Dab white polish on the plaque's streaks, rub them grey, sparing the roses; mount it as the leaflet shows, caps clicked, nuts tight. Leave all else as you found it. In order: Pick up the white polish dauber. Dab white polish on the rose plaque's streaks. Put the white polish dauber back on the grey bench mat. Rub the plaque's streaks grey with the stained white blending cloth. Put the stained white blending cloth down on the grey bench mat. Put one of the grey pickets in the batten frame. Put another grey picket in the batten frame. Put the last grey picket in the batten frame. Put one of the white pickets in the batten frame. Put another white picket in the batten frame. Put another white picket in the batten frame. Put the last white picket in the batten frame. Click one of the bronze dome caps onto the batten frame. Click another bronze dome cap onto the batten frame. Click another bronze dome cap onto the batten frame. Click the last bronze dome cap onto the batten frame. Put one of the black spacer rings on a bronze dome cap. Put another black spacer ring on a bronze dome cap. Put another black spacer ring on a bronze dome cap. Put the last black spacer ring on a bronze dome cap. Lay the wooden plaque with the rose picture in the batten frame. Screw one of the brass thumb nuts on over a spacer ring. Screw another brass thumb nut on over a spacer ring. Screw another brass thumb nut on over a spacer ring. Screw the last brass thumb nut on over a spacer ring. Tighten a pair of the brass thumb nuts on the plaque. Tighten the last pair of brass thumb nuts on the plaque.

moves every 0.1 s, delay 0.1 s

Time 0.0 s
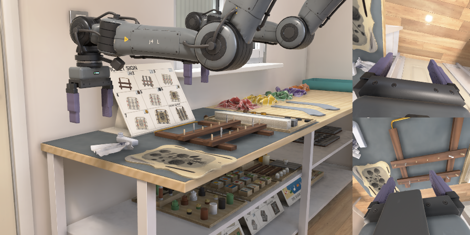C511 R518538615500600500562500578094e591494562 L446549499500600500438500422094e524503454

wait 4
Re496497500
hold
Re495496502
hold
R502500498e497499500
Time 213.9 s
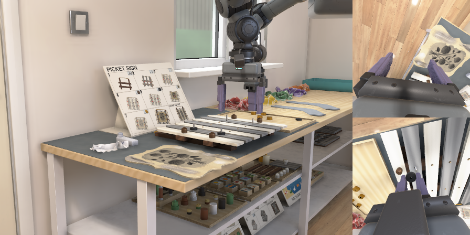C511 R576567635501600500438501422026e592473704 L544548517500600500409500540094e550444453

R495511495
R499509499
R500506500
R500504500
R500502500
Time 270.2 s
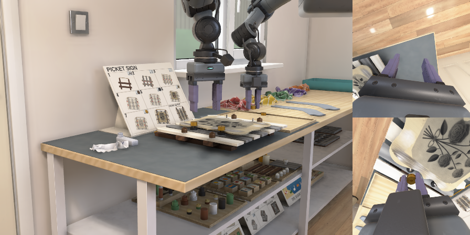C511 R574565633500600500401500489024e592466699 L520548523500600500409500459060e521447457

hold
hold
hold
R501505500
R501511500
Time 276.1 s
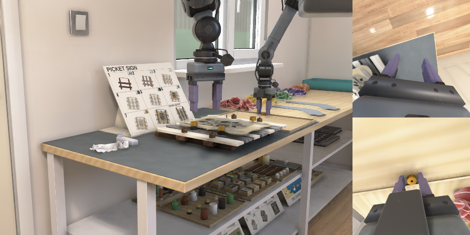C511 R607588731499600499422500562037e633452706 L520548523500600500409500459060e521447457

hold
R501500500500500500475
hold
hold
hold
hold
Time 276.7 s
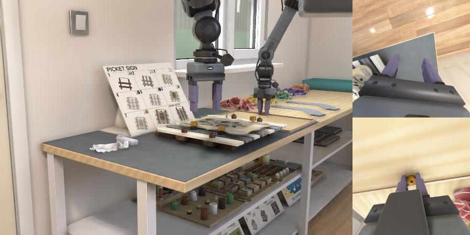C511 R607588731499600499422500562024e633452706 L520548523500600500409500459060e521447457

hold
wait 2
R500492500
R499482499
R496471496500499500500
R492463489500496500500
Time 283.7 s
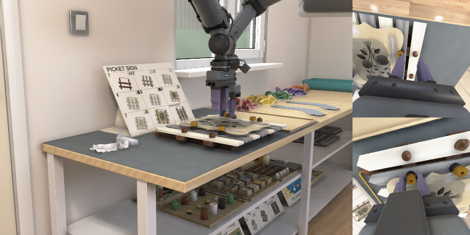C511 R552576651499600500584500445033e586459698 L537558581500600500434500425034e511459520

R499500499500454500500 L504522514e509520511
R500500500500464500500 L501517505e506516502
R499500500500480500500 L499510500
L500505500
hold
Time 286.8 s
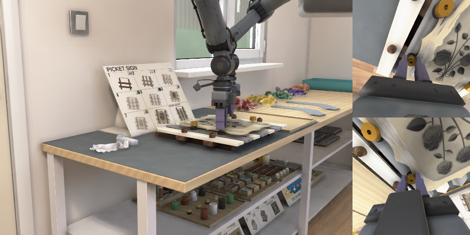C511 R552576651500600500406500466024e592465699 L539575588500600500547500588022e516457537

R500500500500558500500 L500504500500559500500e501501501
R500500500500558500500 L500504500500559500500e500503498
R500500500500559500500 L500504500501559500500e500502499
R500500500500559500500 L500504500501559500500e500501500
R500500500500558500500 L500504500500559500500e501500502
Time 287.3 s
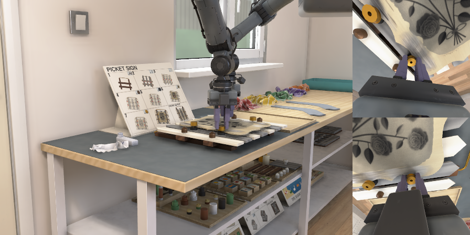C511 R552576651500600500429500570024e595469699 L539575588500600500600500496022e516457537

R500500500500558500500 L500504500500559500500e501502501
R500500500500558500500 L499504500500559500500e500505497
R500500500500557500510 L499504500500558500512e501502501
R500500500500549500500 L499504500500549500500e501501502
R500500500500535500500 L499504500500535501500e501501502
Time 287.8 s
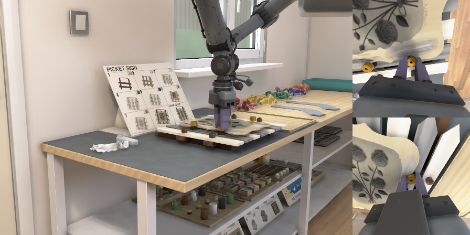C511 R552576651500600500529500596024e597471698 L539575588500600500543500410022e516457537

R500500500500506500500 L500503500501507500500
R501500500500477500500 L501500500501478500500
R500500500500457500500 L500500499500457500500
R500500501500446500500 L500500500500446500500
R499500500500442500500e494493501 L500500500500443500500
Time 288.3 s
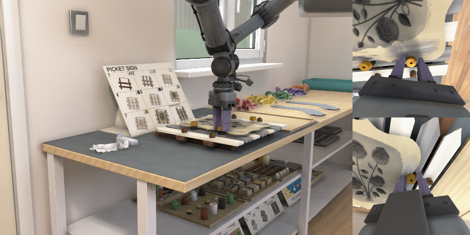C511 R552576651500600500503500600034e597472698 L539576588500600500565500424034e516461534

R500500500500441500500 L500500500500442500500
R500500500500441500500 L500500500500442500500
R501500500500441500500 L500500500500442500500e503516491
R500500500500442500500 L500500500500442500500
R499500500500442500500e493493500 L500500501500442500500
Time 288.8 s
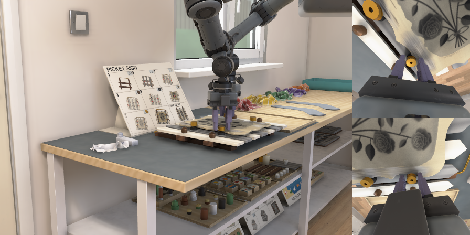C511 R552576651500600500411500546034e595469699 L539576588500600500597500524034e517472527

R500501500500441500500 L500501500500442500500
R500500500500441500500 L500500500500442500500e505515492
R501500499500442500500 L500500500500442500500e503509495
R500500499500442500500 L500500500500442500500e500501498
R499500500500441500500 L500500500500442500500e501501500
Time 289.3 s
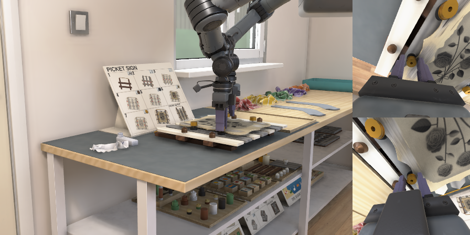C511 R552576651500600500420500441034e592465699 L539576588500600500522500598034e519480523

R499500500500441500500 L500500500500442500500e500500500
R501500501500442500500 L500500500500442500500e499498501
R501499500499442500500 L500500500500442500500e500501500
R500499500499441500500 L500500501500442500500e500500500
R500500500500441500500 L500500500500442499500e499498501
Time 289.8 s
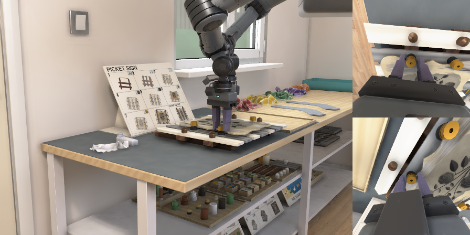C511 R552575651500600500519500402034e589462699 L539576588500600500422500563034e519480523

R499500500500442500500 L500500500500442500500e500500499
R500500500500442500500 L500500500500441500500e500500500
R501500500500441500500 L501500500500442500500e500499501
R500500500500443500478 L500500500500444500478e500500500
R499500500500451500500 L500500500500452499500
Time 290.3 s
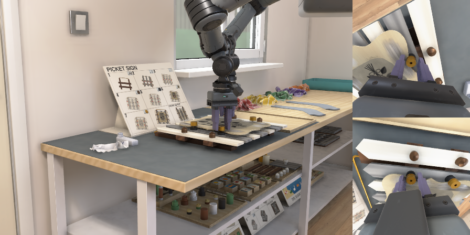C511 R552575651500600500597500474034e585458698 L539576588500600500409500459034e519480523

R500500500500463500500e493493498 L500500500500463499500
R500500500500479500500 L500500500500479500500
hold
L500500500500499500500
hold
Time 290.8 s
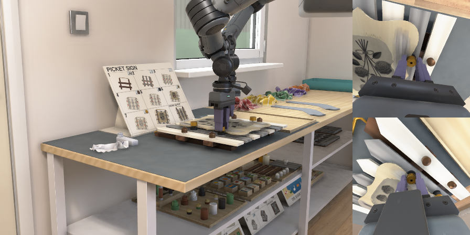C511 R552575651500600500598500520026e582455697 L539575588500600500437500422026e520483522

hold
hold
R500500500500515500500 L500500500500515500500
R500500500500531500500 L499500500500532500500e495489505
R500500500500544500500 L499500500500545501500
R500500500500554500500 L499500500500553501500
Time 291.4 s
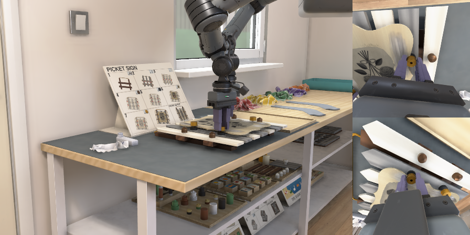C511 R552575651500600500599500488026e583456697 L539575588500600500416500446026e520481523

R500500500500558500500 L499500500500557500500e494481509
R500500500500558500500 L499500500500558500500
R500500500500558500500e506506501 L499500500500559501500
R500500500500559500500 L499500500500559501500
R500500500500559500500 L499500500500558501500e497478514
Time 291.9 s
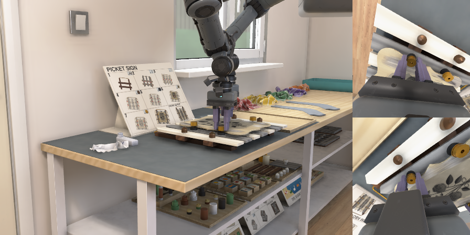C511 R552575651500600500535500406026e588461698 L539576588500600500414500551026e517471528

R500500500500558500500 L499500500500558501500
R500500500500558500500e505505501 L499500500500558501500
R500500500500559500500 L499500500500558501500
R500500500500559500500 L499500500500559500500e501486510
R500500500500558500500 L499500500500559500500e501494505
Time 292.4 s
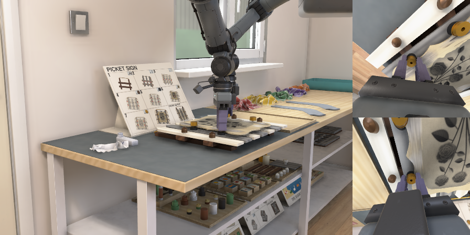C511 R552576651500600500430500428026e591464699 L539576588500600500507500600026e516460535

R500500500500558500500 L499500500500558501500e501496504
R500500500500558500500 L499500500501558501500e500498501
R500500500500558500500 L499500500500558500500e499501497
R500500500500559500500 L499500500500558500500e500500500
R500500500500559500500 L499500500500559500500e500500500
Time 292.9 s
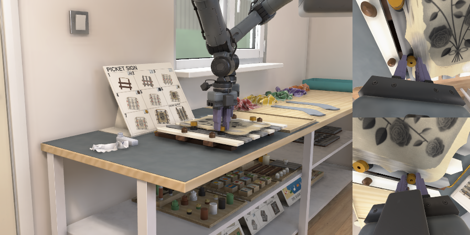C511 R552576651500600500405500531026e594467699 L539576588500600500593500538026e516458537

R500500500500558500500 L499500500500559500500e500501499
R500500500500558500500 L499500500500558500500e500500500
R500500500500559500500 L499500500500558500500e500500500
R500500500500558500500 L499500500500558500500e500503499
R500500500500557500510 L499500500500557500510e500499501
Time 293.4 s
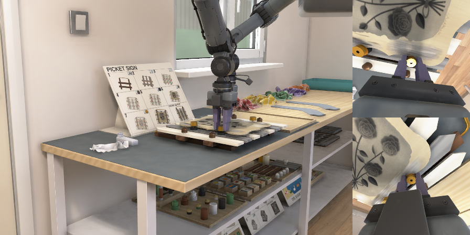C511 R552576651500600500486500599026e597470699 L539576588500600500574500433026e516458537

R500500500500549500508 L499500500500549500508e500499501
R500500500500535500500 L499500500500535501500
R500500500500506500500 L499500500500506501500
R500500500500477500500 L501500500500477500500
R499500500500457500500 L501500500500457499500
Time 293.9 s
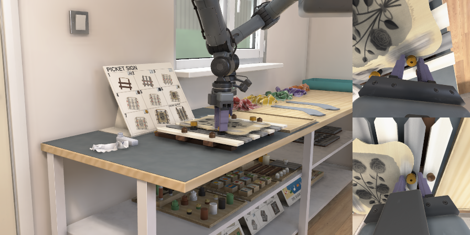C511 R552576651500600500537500593034e598473698 L539576588499600500531500405034e516457537

R500500500500446500500e495493501 L500500500500446500500
R500500500500442500500 L500500500500442500500
R500500500500441500500 L501501500500441500500
R500500500500441500500 L500501500500441500500
R500500500500442500500e493493500 L500500500500442500500
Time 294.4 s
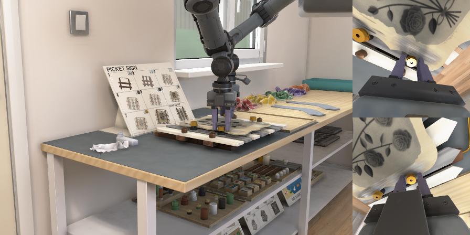C511 R552576651500600500439500579034e596470699 L539576588500600500598500479034e516468530

R500500500500442500500 L500500500500442500500e503515491
R500500500500441500500 L500500500500442501500
R500500500500441500500 L500500500500441500500
R500500499500441500500 L500500500500441500500
R500500499500442500500e493493500 L500500500500442500500e505513494
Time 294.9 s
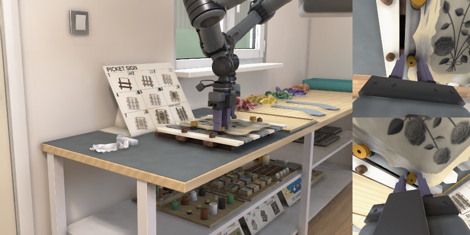C511 R552576651500600500402500479034e593467699 L539576588500600500562500579034e518478524

R500499500500442500500 L500500500500442500500e502504498
R499499501500441500500 L500500500500442500500e500500500
R500500500500441500500 L500500500500441500500e500498502
R501500500500442500500 L501500500500441500500e500500501
R500500500500442500500 L500500500500442500500e501502500
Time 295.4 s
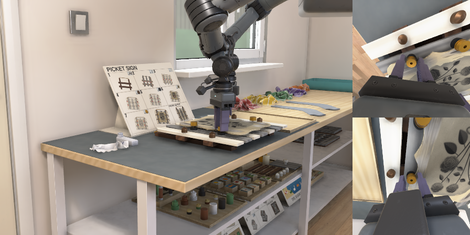C511 R552576651500600500476500403034e590463698 L539576588500600500456500590034e520481523

R499500500500441500500 L500500500500442500500e500499501
R499500500500441500500 L500500500500441500500e500499501
R500500500500442500500 L500500500500441500500e500501500
R501500500499442500500 L500500500500442499500e500500500
R500499500499441500500 L500499500500442499500e500500500
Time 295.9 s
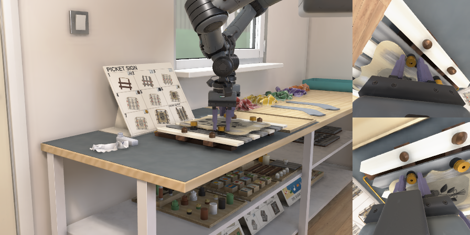C511 R552576651500600500577500436034e586459698 L539576588500600500400500500034e520481523

R500499500500443500478 L500500500500443500478e499498501
R500500500500452500500 L500500500500451500500
R500500500500463500500 L500500500500463500500
R500500501500479500500 L500500500500479500500
R500500500500493500500 L500500500
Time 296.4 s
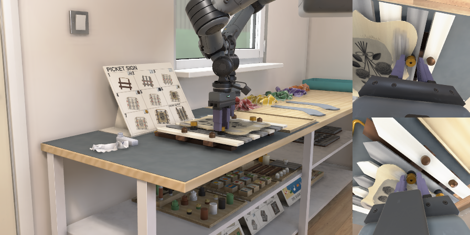C511 R552575651500600500598500519025e583456697 L539576588500600500436500423031e520483522

hold
L499500499500500500500
hold
hold
R500501500500515500500 L500501499500515500500
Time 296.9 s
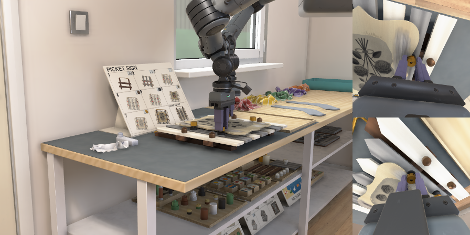C511 R552575651500600500598500521024e583455697 L539575588500600500439500421024e521483522

R500501500500532500500 L499501499500532500500e495489505
R500501500500545500500 L499501499500545500500
R500501500500554500500 L499501499500554500500
R500501500500558500500e506507501 L499501499500558501500e494481510
R500501500500559500500 L499501499500559501500
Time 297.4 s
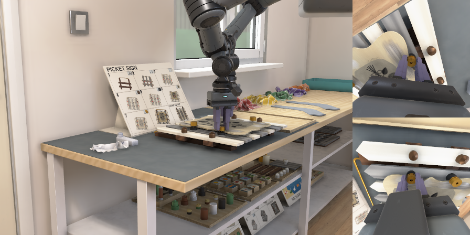C511 R552575651500600500586500449024e586458698 L539575588500600500401500484024e518478524

R500501500500559500500 L499501499500559500500
R500501500500559500500 L499501499500559501500e496479512
R500501500500559500500 L499501499500559501500
R500501500500558500500 L499501499500559501500
R500501500500558500500e504504501 L499501499500559501500
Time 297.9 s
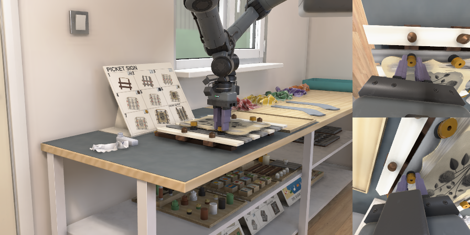C511 R552575651500600500492500400024e589462699 L539575588501600500442500581024e516467530

R500501500500559500500 L499501499500559501500e501477518
R500501500500559500500 L499501499500559501500e501484512
R500501500500559500500 L499501499500559501500e501493506
R500501500500559500500 L499501499500559501500e501498503
R500501500500559500500 L499501499500559501500e500500500
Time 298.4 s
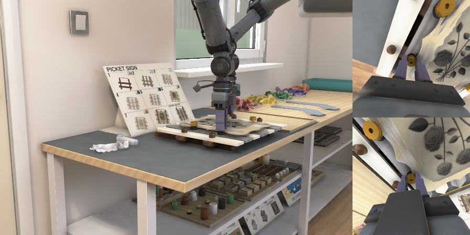C511 R552576651500600500407500463024e592465699 L539576588500600500547500588024e516458537

R500501500500559500500 L499501499500559500500e500501500
R500501500500558500500 L499501499500559500500e500501499
R500501500500558500500 L499501499500559500500e500499500
R500501500500558500500 L499501499500559500500e500499501
R500501500500559500500 L499501499500559500500e500501500
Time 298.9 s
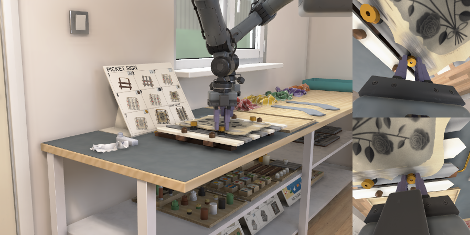C511 R552576651500600500426500567024e595468699 L539576588500600500600500495024e516458537

R500501500500559500500 L499501499500558500500e500503498
R500501500500558500500 L499501499500558500500e500501499
R500501500500557500510 L499501499500557500510e500499501
R500501500500549500500 L499501499500549500500e500501500
R500501500500535500500 L499501499500535500500e500501500
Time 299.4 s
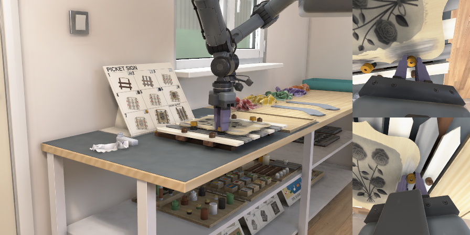C511 R552576651500600500525500597024e597471698 L539576588500600500543500409024e516458537

R500501500500506500500 L499501499500506500500
R499500500500477500500 L499501499500477500500
R499499500500457500500 L501500500500457500500
R500500500500446500500 L501500501500446500500
R500500500500442500500 L500500501500442500500
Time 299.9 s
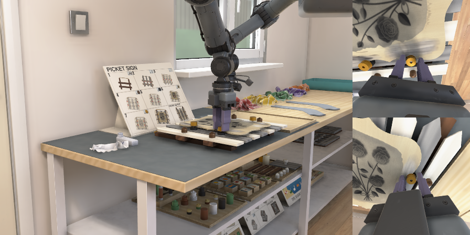C511 R552576651500600500500500600034e597472698 L539576588500600500564500423034e516462534

R500500499500441500500e494492501 L500500500500441500500
R500500499500441500500 L500500500500442500500
R500500500500441500500 L500500500500442501500e503516491
R500500500500441500500 L500500500500441501500
R500499500500442500500 L500500500500441500500
